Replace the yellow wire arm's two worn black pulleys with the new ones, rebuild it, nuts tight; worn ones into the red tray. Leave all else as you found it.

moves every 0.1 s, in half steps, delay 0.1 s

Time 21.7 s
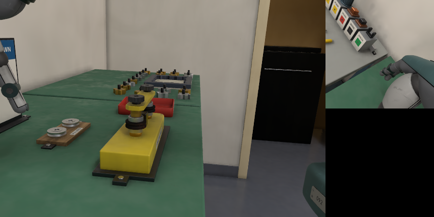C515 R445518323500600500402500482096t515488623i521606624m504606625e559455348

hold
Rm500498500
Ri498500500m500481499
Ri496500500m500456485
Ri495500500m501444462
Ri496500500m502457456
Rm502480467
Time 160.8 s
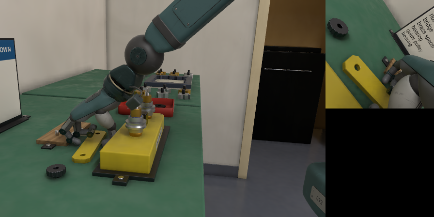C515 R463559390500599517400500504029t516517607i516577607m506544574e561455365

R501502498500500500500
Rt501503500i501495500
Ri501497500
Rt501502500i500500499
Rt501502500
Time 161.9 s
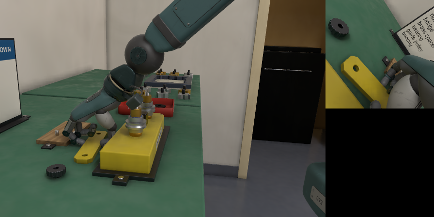C515 R464559390501599517400500504020t516522606i517568607m506544571e561455365

R516444503500502500500t500507498i501492498m500500497
R530428508500504500500t500506498i501493498m500500497
R545418512500506500500t500506498i501491497m500500497
R556412514500506500500t500508497i502490496m501500497
R562414517500508500500t500509496i502489495m501500497
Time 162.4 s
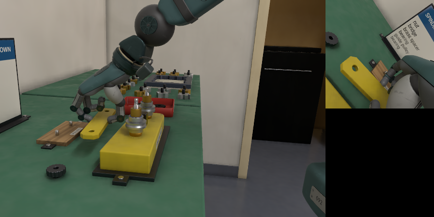C515 R469543391501599517400500506019t517523607i517569608m506544567e573450363

R567426518498508499500t500510496i502488495
R569442517500508497500m500501498
R562468517501508498500
R548492515500506500500
R531506510
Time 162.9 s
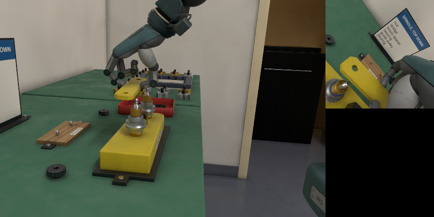C515 R486527395502599517401499513019t517523607i517569608m507544563e593446357

R513506506498502499500
hold
hold
R502498501500500500500
R502500501
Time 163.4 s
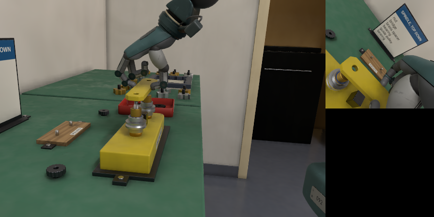C515 R490528396503599517401500515019t517523607i517569608m507545563e596446356

R500502503498502499500
R497504503497504500500
R499506502497504500500
R502512501497504500500
R500516500
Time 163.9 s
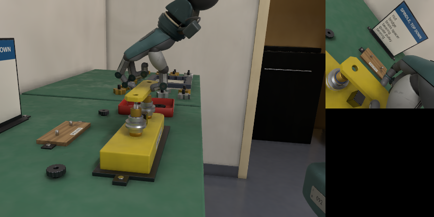C515 R490529397503599515402500518019t517523607i517569608m507545563e595446357

R500520500
R500522500
R499522502
hold
hold
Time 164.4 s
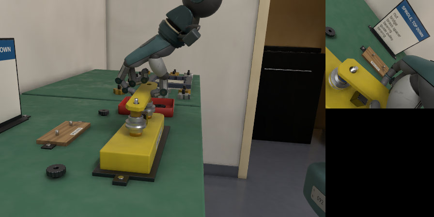C515 R490532396502599515402500518020t517522607i517569607m507545563e594446357

hold
R502508501500500500500
hold
hold
Rt501505499i501493498
Rt500499500i500499500
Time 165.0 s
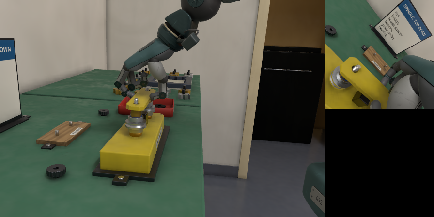C515 R490534396503599515402500518019t516523607i517569608m507545563e593446357

Rt500498500i500502500
Rt500495500i500504499
Rt498492501i499509499m500499503
Rt500495501i499509499m500500506
Rt500497500i499505499m500498507
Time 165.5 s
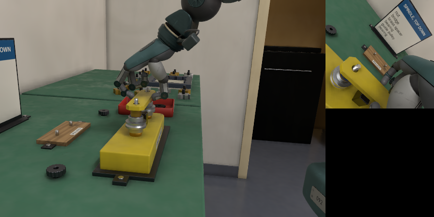C515 R490534397503599515402500518026t515518607i517574608m507544564e593446357

Ri500501500m500500506
R499496502i500499500m500500505
R499488502i500499500
R500482500m499500503
R501478498
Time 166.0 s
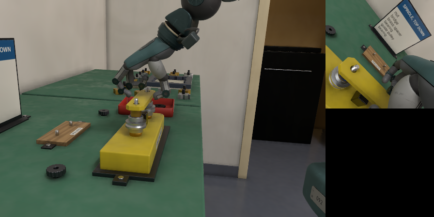C515 R490533397503599515402500518031t516516607i516579608m507544573e593446357

R500482500m500500501
R500490500
hold
hold
hold
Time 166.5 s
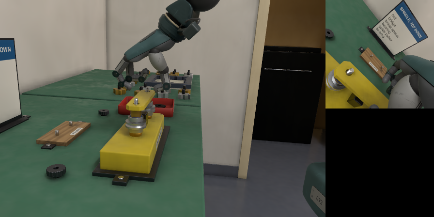C515 R490529397503599515402500518031t516516607i516578607m506544574e595446357

Rt501500501i500501502
Rt502496508i499506510
Rt503487515i498517516
Rt498478515i499521514
Rt499477509i501516507
Rt499485502i501510500
Rt499492499i501505499
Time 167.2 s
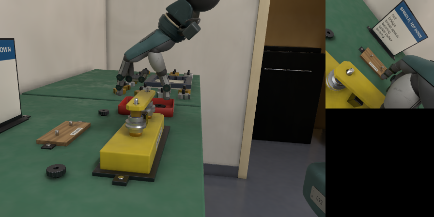C515 R490529397503599515402500518066t516493624i515602624m506544574e595446357

hold
hold
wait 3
R489488488500498500500t500506501i500490502
R475478474497496500500t500512502i500481502
R460472455496494502500t500516501
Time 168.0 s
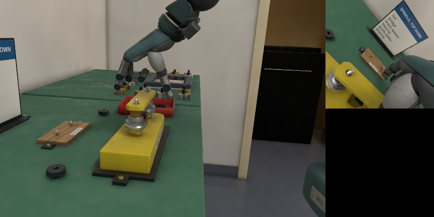C515 R490528396503599514402500518071t515488623i515604624m506544574e595446357

R447474439493492502500t500513500i500487500
R436486427492490501500t500510500i500488500
R432506420492490501500t500512500i500495500
R433528419490492502500t500507500i500495500
R436546421490492502500i500497500
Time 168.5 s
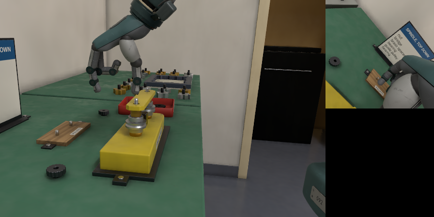C515 R475524380501600509401500510039t515508625i515581625m506544574e587446358

R441560428493494502500t500503500
R445572435493494502500t500503500
R454574442494496500500t500504500
R462572452494496500500t500504500i500494500m500500499
R473560464t500502500i500499500m499500500
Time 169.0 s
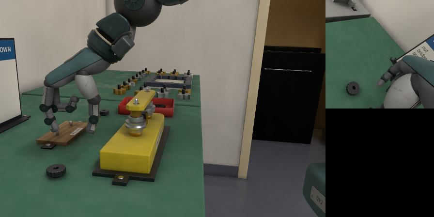C515 R461540363501600502400501505031t515515624i515578625m506544574e569451358

R483544477
R492522488499500502500
R497508495
Rm501500500
hold
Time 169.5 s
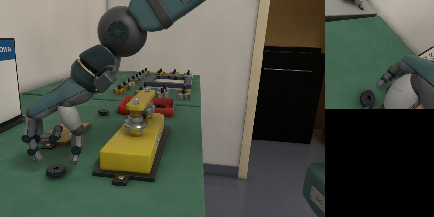C515 R456550357500600500400500503029t515517624i515577626m506544574e562454357

hold
R501510498
R503522497
R501526498
R503522500
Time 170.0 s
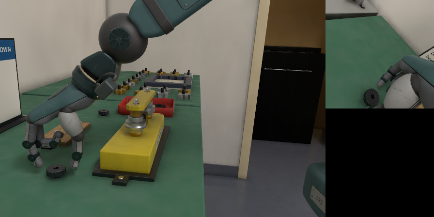C515 R456553357500600500400500503029t515517624i515577625m507544574e561454357

R502512501
R500504500500500500500
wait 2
Rt500505500i500495500
hold
Rt500505500i500495500
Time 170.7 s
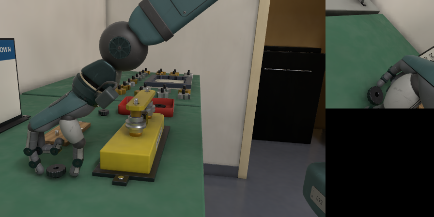C515 R457555357500600500400500503028t515517624i515576626m507544574e560455357

Rt500504500i500495500
Rt500504500i500495500
Rt500504500i500495500
Rt500505500i500494500
Rt500502499i500497499
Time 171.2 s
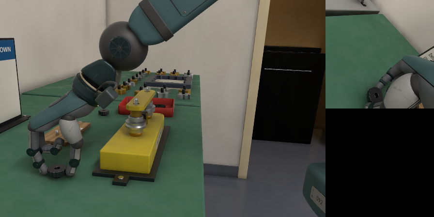C515 R457555357500600500400500503018t515524625i516569626m507544574e560455357

Rt501508498i501492498m500500498
Rt501514496i502487496m500500497
R500498500t501516496i502485496m500500497
R502486501t501516496i502485495m500500497
R505470504m500500497
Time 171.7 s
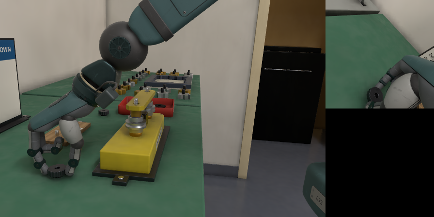C515 R457555357500600500400500503015t515526624i516567625m507544572e560455357

R515458510500502500500m500500497
R526450519500504500500m500500497
R539440528500508500500
R550432537500510500500m500500497
R556430543500510500500
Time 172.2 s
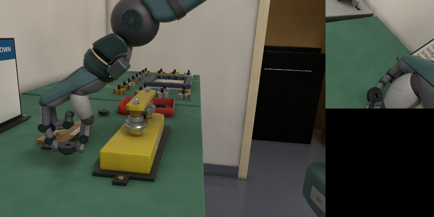C515 R462543361500600500400500506015t515525624i516566625m507544567e569451357

R559432545501510498500t502516496i501486496m500500497
R560438549501512498500
R562444551500514500500
R563456549500514500500m500501498
R559470545500512497500
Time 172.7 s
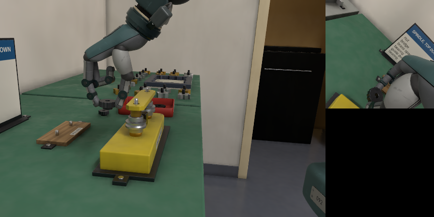C515 R477526372499600500401499517015t515525624i515566625m507544564e589446357

R546486539500510497500
R534498531501508498500
R518502518
hold
R500500503
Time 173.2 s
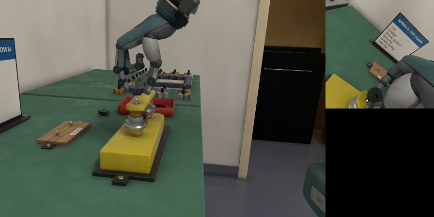C515 R488523380500600500403500525015t515525624i515566625m507545562e599446355

hold
R500500500
R497506500
R497514500
R497516500
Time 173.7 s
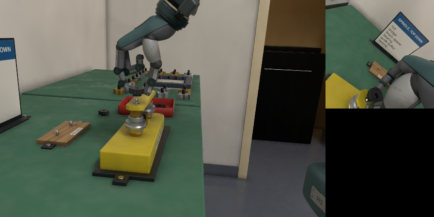C515 R488524381500600500403500525015t515525624i515566625m507545562e599446355

R500514500
R500508500
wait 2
Rt501512497i502489497
Rt500504499i500496499
Rt500499500i500501500
Rt500497500i500503500
Rt500495500i500505500
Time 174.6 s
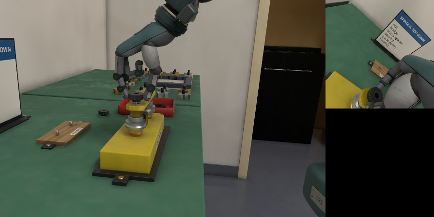C515 R488526381500600500403500525017t515525624i515567625m507545562e598446356

Rt500491500i500510500m500499505
Rt500493500i500508500m500499506
Rt500496500m499501507
Rm499500506
Rm500500506
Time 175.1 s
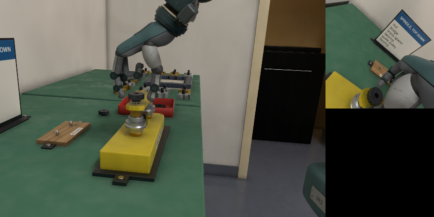C515 R488526381500600500403500525030t515516624i515577625m507544568e598446356

R503500500m500499504
R511500499500502503500
R520500501501502508500m500500501
R523500504502502510500
R523502507503504508500
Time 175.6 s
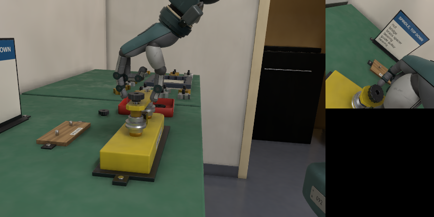C515 R490526381497600501403497526030t515516624i515578625m506544574e601446355

R521502510502504507500
R522502511502504504500i500495500
R523502507500504503500i501493500
R524500502i501492500
R524500497i501491500
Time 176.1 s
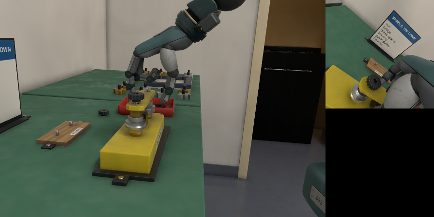C515 R495527383491600502405491529032t515516624i514583625m506544574e608446353

R520500489501498498500i502490500
R516500482501496498500i502491500
R510502477500494500500
R502502473500494500500i502496500
R497502473498492499500i502500500
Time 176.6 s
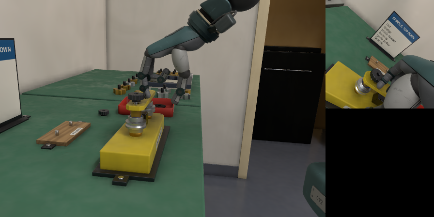C515 R500527381491600503404491528027t515516624i515572625m506544574e613447351

R488502477500492497500i501503500
R483502480i501505500
R479502485500494500500i500507501
R477500490i500509501
R476500498i499511501
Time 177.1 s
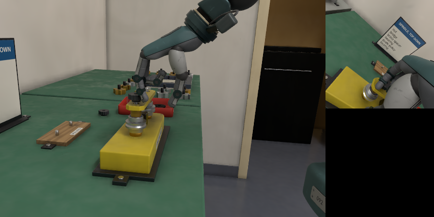C515 R498527375491600502403491523025t515516624i517569624m506544574e612447352

R476500506i498512501
R480500514500502500500i498512501
R484500518500504500500i497510500
R490500523498506499500
R496500526500506500500
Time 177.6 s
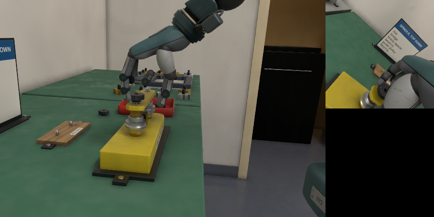C515 R492527376492600502403491522032t515517624i517582626m506544574e606446354

R505500525500506500500i498498500
R512500523500506500500i499497500
R516500519500506500500i500495500
R518502513500506500500i501494500
R520500507i501493500
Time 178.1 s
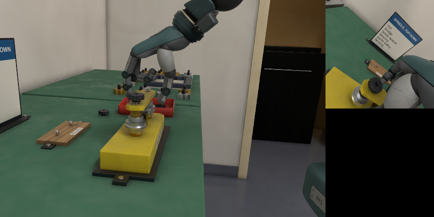C515 R494527382492600502404491528033t515516624i513584625m506544574e606446353

R523500501i501492500
R521500494i501492500
R519500487500498500500i502492500
R514500480500496500500i503492500
R508500475500494500500
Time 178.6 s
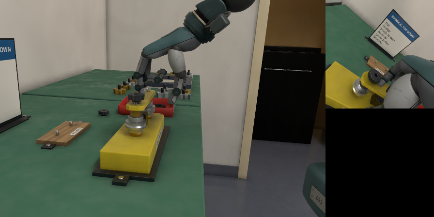C515 R499527382491600502405491530030t515516624i513579625m506544574e611447351

R499500473500492500500i503496500
R494502474501492498500i502500500
R488502477498492499500i501503500
R481502479498494499500i500506500
R479502485500494500500i500508501
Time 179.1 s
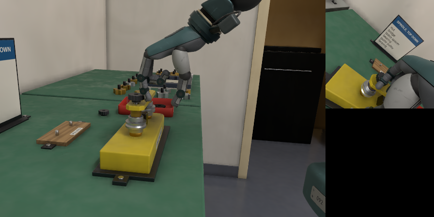C515 R499527377491600502403491525025t515516624i516569625m506544574e613447352

R477502490i500509501
R474502499i499511501
R475502508i498512501
R480500514500502500500i498512501
R486500520500504500500i497511500
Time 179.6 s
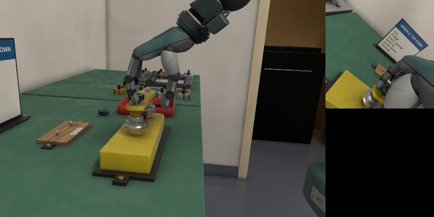C515 R494527375492600502403491522028t515516624i517574625m506544574e608446353

R492500525500506500500i497506500
R498500524500506500500
R500500516i498498500
R499500507500502500500i499495500
Ri500494500
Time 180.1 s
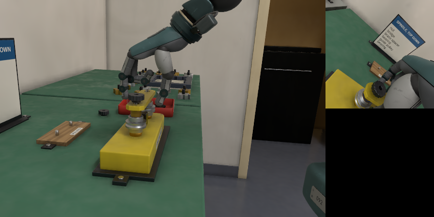C515 R492527380492600502404491525033t515516624i514585626m506544574e605446354

Ri500494500
Ri501494500
Ri501493499
Ri501492499
Ri501492499
R506498505500502500500i501491500
R511498512500504500500i502491500
R515500513500504500500i501490500
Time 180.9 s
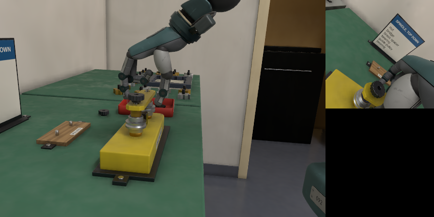C515 R492527380492600502404491526032t515516624i514581625m506544574e605446354

R518500513500504500500i501489499
R522500508500504500500i501488499
R523500501i502488499
R522500495i502489499
R519500490
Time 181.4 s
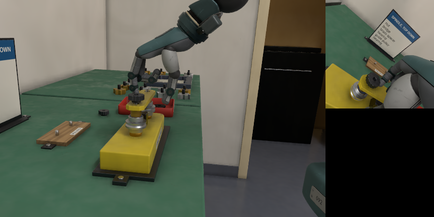C515 R496527383491600502405491530030t515516624i514578625m506544574e608446352

R516500485500498500500i501496499
R513500482500496500500i501499500
R507500480500494500500i501501500
R501500477500494500500i500503501
R495502478498494499500i500505501
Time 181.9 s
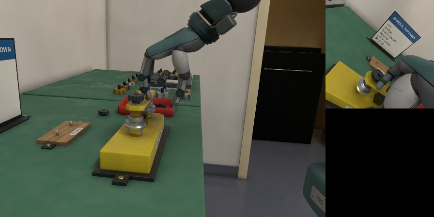C515 R500527380491600503404491528025t515516624i516569624m506544574e613447351

R491502479498494499500i500507501
R487502481500494500500i500508501
R482502484500494500500i500509501
R479502490i499510501
R477502496i499511501
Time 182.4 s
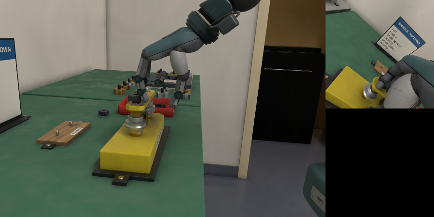C515 R498527375491600502403491523026t515516624i516571625m506544574e612447352

R476502503500498500500i499513500
R477502509500500500500i498514500
R481500516500502500500
R487500521500504500500i497507500
R493500520500506500500i498502500
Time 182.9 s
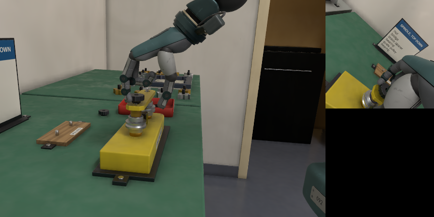C515 R493527376491600502403491522032t515516624i516583625m506544574e607446354

R497500521500506500500i499498500
R503500521500506500500i500495500
R507500519500506500500i501493500
R513500516i501492500
R517500514500504500500i501492500
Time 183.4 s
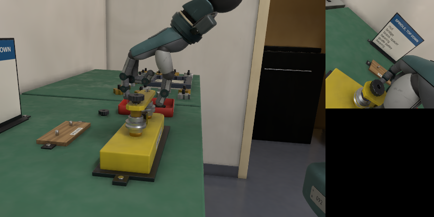C515 R493527381492600502404491527033t515516624i514584625m506544574e605446354

R521500510500504500500i501490500
R522500505
R521500497i501490499
R521500491i501490499
R517500486500498500500i502491499
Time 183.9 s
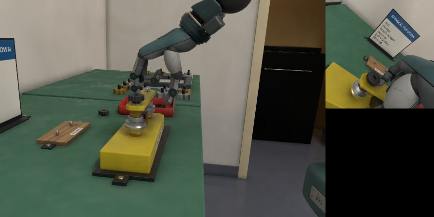C515 R497527383491600502405491530031t515516624i514580625m506544574e609447352

R514500480500496500500
R507502477500494500500
R502502476501494498500i501499500
R495502478501492498500i501502501
R490502478i501504501
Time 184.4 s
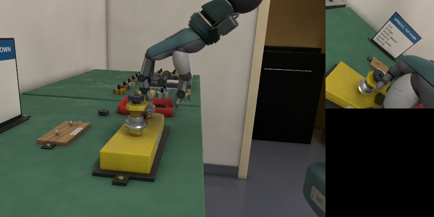C515 R500527379491600502404491527026t515516624i515570624m506544574e613447351

R486502480498494499500i500506501
R483502483i500508501
R479502490500496500500i500510501
R478502495i499511501
R477502502i499513501
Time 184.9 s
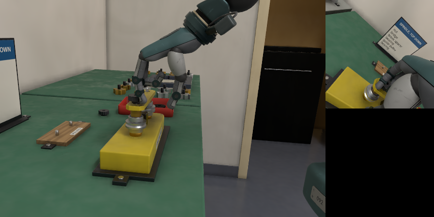C515 R497527375491600502403491523026t515516624i517569625m506544574e611447353

R478502507i498513501
R483500514500502500500i497512500
R486500520500504500500
R492500522500506500500
R497500521500506500500i498499500
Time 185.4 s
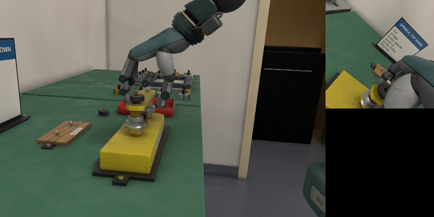C515 R492528377492600502403491523033t515517624i515584626m506544574e606446354

R500500516i499497500
R501500508500502500500i499495500
Ri500494500
Ri501494500
Ri501493500
Ri501492500
Ri501492500
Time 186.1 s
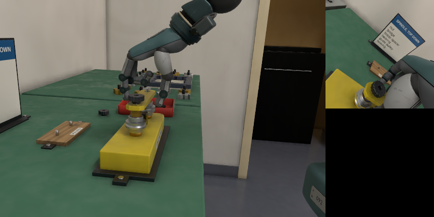C515 R492528380492600502404491526032t515516624i514582626m506544574e605446354

Ri501491499
Ri501490499
R506500505500502500500i501490499
R511500512500504500500i502489499
R515500513500504500500
R519500511500504500500i501488499
R522500508i501487499
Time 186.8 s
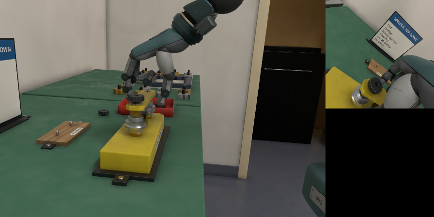C515 R493528382491600502404491528031t515516624i515581625m506544574e605446353

R524500502500502500500
R522500495i502488499
R520500489
R516500485
R513500482501496498500i501498500
